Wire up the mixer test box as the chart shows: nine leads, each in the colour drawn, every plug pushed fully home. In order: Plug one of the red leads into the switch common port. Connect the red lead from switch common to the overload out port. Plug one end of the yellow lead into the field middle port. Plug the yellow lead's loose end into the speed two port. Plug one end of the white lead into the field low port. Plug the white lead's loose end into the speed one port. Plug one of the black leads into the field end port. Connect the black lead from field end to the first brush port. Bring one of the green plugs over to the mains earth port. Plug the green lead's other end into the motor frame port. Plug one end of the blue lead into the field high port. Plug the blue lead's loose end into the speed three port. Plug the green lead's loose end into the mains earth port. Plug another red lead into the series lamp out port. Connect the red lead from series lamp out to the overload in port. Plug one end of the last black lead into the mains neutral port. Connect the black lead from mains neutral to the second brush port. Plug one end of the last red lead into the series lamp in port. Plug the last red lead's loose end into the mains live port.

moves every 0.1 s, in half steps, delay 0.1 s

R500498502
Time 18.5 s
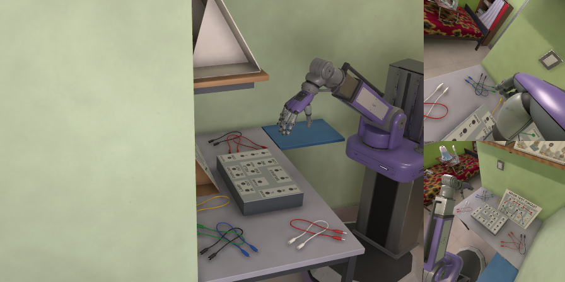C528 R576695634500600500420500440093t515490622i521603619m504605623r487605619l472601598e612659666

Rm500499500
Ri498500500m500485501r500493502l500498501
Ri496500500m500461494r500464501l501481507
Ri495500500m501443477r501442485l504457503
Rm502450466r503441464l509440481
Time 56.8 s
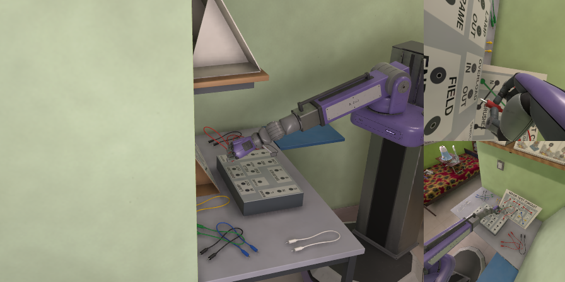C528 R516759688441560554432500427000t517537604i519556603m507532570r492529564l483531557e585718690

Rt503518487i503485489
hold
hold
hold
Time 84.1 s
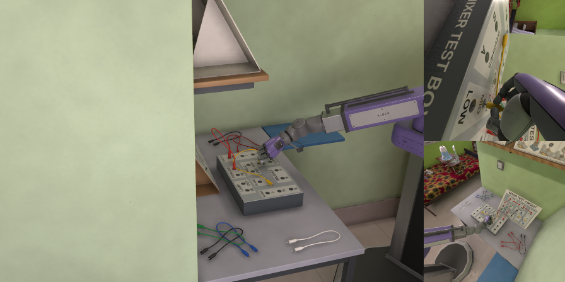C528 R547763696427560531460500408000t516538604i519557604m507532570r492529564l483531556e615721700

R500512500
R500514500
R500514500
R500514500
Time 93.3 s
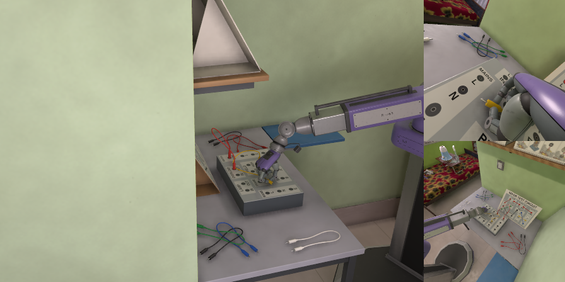C528 R555764655508599493415504448000t518537604i519556603m507533571r492529565l483531557e597708676

R494430521511486509500
R490426537520476516500m500500499
R486430555526468523500
R483440569528462525500
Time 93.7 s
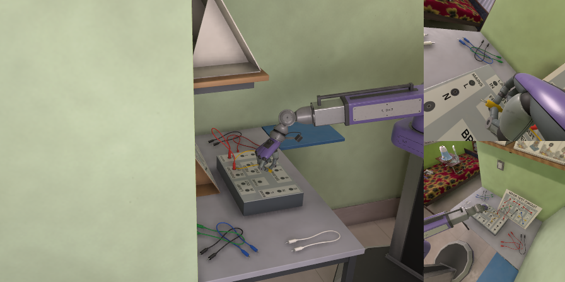C528 R553750663498600506423502436000t517537604i519556603m507533570r492529565l484531557e598696679

R480454574527460529500
R480466580527460531500
R481476585525462533500
R479484588523462535500
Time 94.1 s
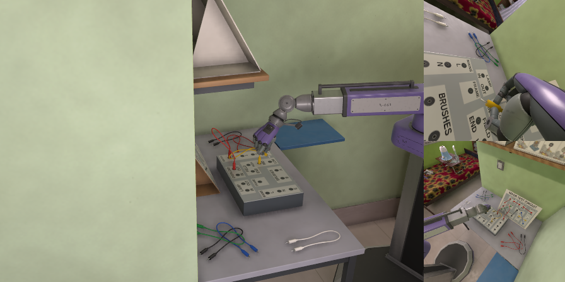C528 R548743677477595519441502419000t517537604i519556603m507533570r492529565l484531557e599691691

R479492590520462536500
R479500588516462538500
R479508588514462540500
R481520586512462541500
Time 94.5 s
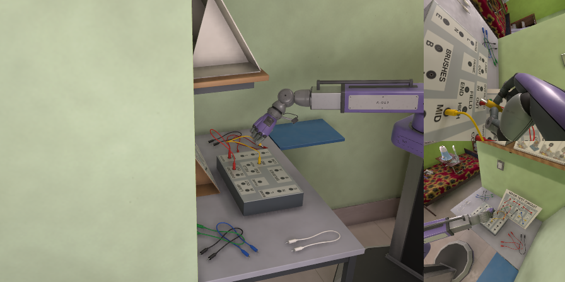C528 R542742698444581519468500405000t517537604i519556603m507533570r492529565l484531557e600696708

R481532583510462541500
R483546571506466537500
R486562555505474529500
R492566537502484518500
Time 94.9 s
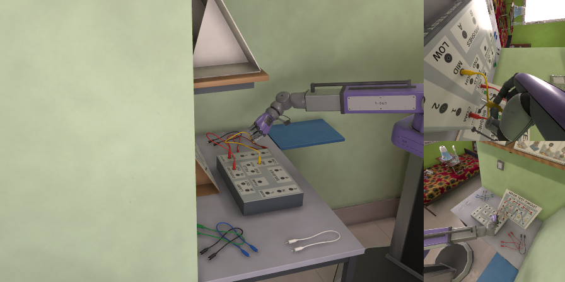C528 R538748711424564508489499401000t517537604i519556603m507533570r492529565l484531557e599710726

R496560518
R499540506
R502518500502500498500
R502504500t503518487
